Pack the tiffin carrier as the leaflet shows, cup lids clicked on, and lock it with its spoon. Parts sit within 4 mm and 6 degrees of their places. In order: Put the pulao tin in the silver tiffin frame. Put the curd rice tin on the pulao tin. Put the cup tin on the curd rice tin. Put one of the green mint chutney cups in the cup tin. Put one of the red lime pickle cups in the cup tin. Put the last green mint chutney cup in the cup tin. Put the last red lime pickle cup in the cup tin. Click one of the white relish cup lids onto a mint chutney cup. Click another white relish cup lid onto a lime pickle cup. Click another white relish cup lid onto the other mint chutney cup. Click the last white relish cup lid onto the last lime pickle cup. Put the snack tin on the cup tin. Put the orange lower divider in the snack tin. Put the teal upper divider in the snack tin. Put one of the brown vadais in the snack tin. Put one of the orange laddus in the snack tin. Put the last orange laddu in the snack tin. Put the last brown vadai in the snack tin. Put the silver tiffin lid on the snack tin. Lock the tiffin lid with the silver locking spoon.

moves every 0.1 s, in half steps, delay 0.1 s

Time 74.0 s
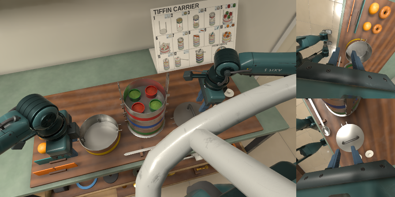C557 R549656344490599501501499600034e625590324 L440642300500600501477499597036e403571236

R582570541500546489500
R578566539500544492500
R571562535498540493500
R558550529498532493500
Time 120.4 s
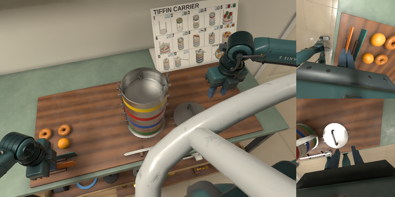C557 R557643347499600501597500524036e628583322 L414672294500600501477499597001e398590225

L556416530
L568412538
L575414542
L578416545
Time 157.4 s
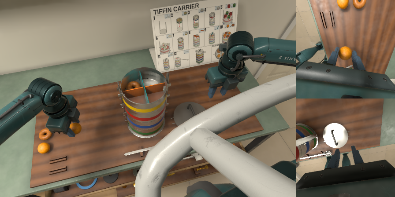C557 R557643347499600501597500524036e628583322 L437650322500600500499500600040e407582254

L587414512500448500500e531452537
L587416512499448499500e535454538
L587416515500448500500e541450538
L587420515500448500500e547452541
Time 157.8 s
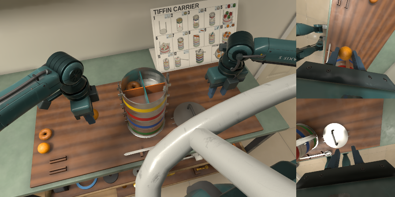C557 R557643347499600501597500524036e628583322 L456632324499600500462499592040e414571262

L590420515501446499500e551450539
L591430519500446500500e560452542
L592448525500448500500e568460544
L583476531499454499500e565476544
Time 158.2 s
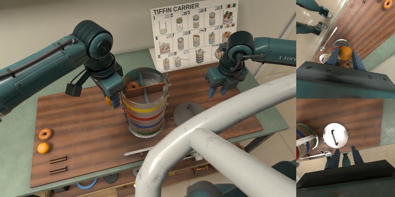C557 R557643347499600501597500524036e628583322 L475617329499600500429499570040e427561271

L569500531501462499500
L548512525501472499500
L529512519501482499500
L515508511
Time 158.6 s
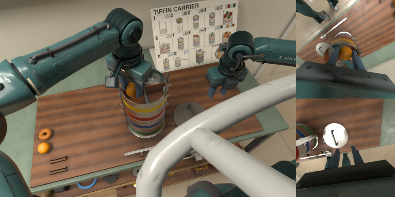C557 R557643347499600501597500524036e628583322 L487618334500600500415500553040e436561278

L504504504500498500500
hold
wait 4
L499510499
L500524497500502500500
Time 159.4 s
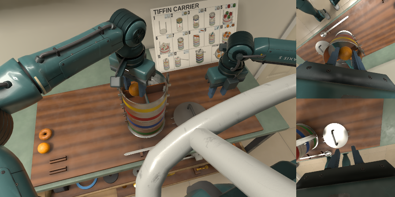C557 R557643347499600501597500524036e628583322 L487618335500600500415500552040e437561279

L500534497
L500536500
L500534500e499508504
L500530500
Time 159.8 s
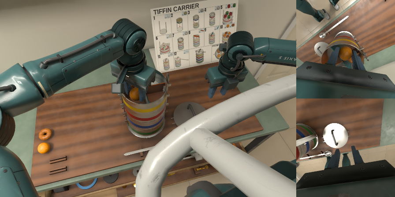C557 R557643347499600501597500524036e628583322 L487626334500600500415500553040e436564280

L500528500
L500530500
L500526500
L500518500
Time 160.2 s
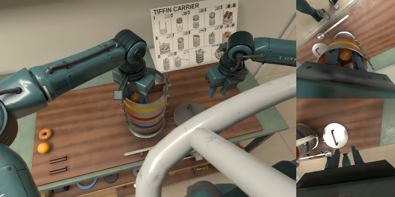C557 R557643347499600501597500524036e628583322 L487632334500600500415500553040e436567281

hold
L500502500
hold
hold
L500500500500500500510
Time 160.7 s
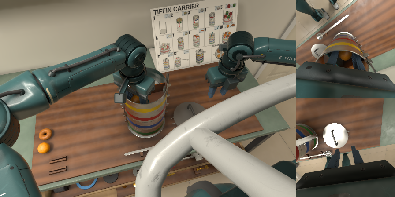C557 R557643347499600501597500524036e628583322 L487634334500600500415500553040e436567281

L500500500500500500505
hold
hold
L500496500
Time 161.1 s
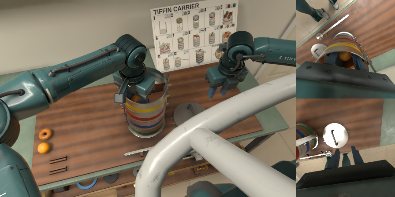C557 R557643347499600501597500524036e628583322 L487634334500600500415500553045e436567281

L500480500
L500458500
L500444497
L497440494500502500500e502470486
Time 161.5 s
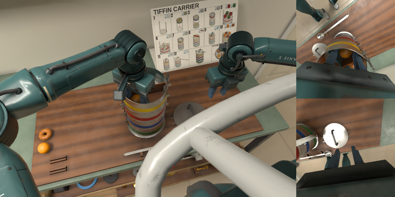C557 R557643347499600501597500524036e628583322 L487628334500600500415500553045e436564279

L491442478500510500500e491468475
L480452460500520500500
L458482451500530500500
L436514454500538500517
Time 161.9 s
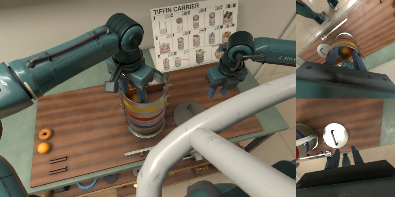C557 R558643347499600501597500524036e628583322 L484617328500600501421500562045e430560273

L418540468500542500500
L407556477499544501500e436538454
L404564483499544501500e444538454
L405564485499544501500
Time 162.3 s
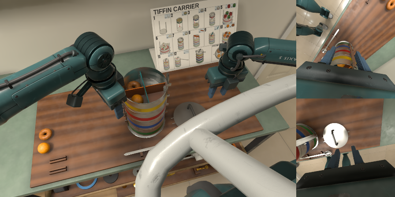C557 R557643348499600501597500524036e628583322 L466626322500600501444499583062e416568262

L405564488500542500500
L403564487500544500500
L403564487500544500500e466538455
L405564488500542500500e471534457
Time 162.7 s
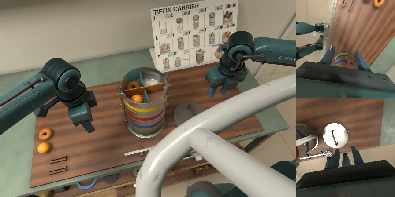C557 R557643347499600501597500524036e628583322 L445640318500600500474500596062e407578252

L405564488500542503500e476534461
L405564488500544503500e480534465
L403564490500544500500e483532465
L403564490500544500500e488530475
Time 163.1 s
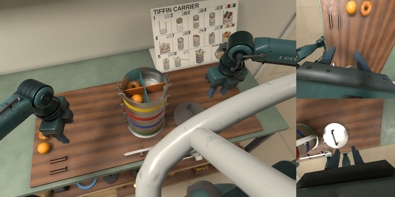C557 R557643347499600501597500524036e628583322 L424654316500600500505500600062e402585245

L406562490501542501500
L413558491501540501500
L429548492500534500500
L442538495500526500500
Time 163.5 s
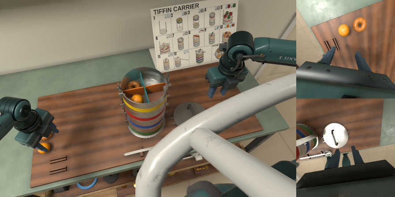C557 R557643347499600501597500524036e628583322 L405667313500600500535500594062e401591241

L457528496501518501500
L473518497501514501500
L486508498
hold
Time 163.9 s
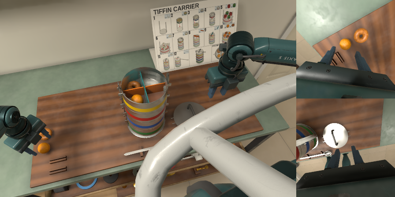C557 R557643347499600501597500524036e628583322 L397672312500600500547500588062e401593241

hold
hold
hold
L500514500
L500526500
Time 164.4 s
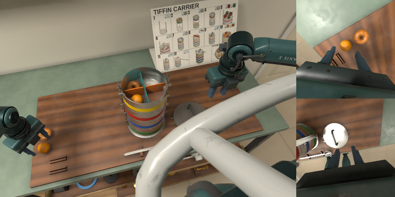C557 R557643347499600501597500524036e628583322 L396672312500600500547500588062e401594241

L500536500
L500536500500500500492e503508511
L500532500
L500522500500500500477
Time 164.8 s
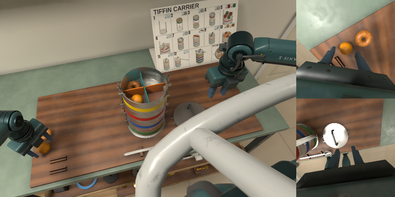C557 R557643347499600501597500524036e628583322 L396680312500600500547500588056e402596243

L501512499
hold
hold
L500498500
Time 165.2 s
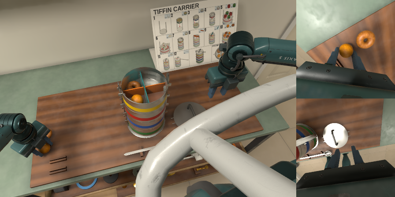C557 R557643347499600501597500524036e628583322 L397682312500600500547500588040e402597244

L503482503500498500500
L510460507500496500500
L529440519500488500500
L549430529500478500500
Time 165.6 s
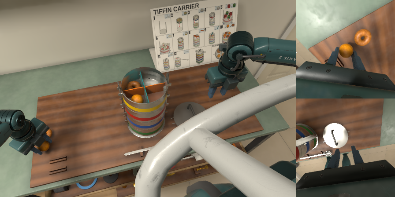C557 R557643347499600501597500524036e628583322 L399675314500600500543500590040e402594243

L567426540500470500500e511466529
L575428545500464500500e517462540
L580432549499462499500
L583434549499462499500
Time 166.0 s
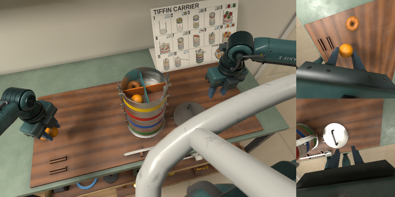C557 R557643347499600501597500524036e628583322 L415659324500600500519500598040e405587251

L581434551500462500500
L581434551500462500500
L581436551500462500500e542464555
L584436550500462500500e547462555
